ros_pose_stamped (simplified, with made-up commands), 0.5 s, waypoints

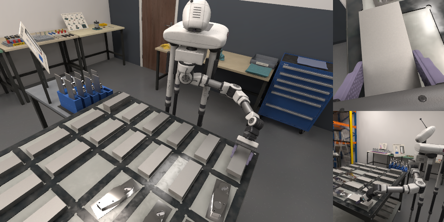R 705 448 36, 69 -19 -70, -27 -96 1, 75. Base. Camera 1493 233 820, -78 -23 -58, -32 95 6
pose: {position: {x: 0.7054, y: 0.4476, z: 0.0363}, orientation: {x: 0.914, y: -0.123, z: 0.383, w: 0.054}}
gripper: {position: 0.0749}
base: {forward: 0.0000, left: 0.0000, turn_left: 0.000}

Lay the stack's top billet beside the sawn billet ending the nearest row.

pose: {position: {x: 0.7029, y: 0.4497, z: 0.0223}, orientation: {x: 0.913, y: -0.123, z: 0.385, w: 0.054}}
gripper: {position: 0.0648}
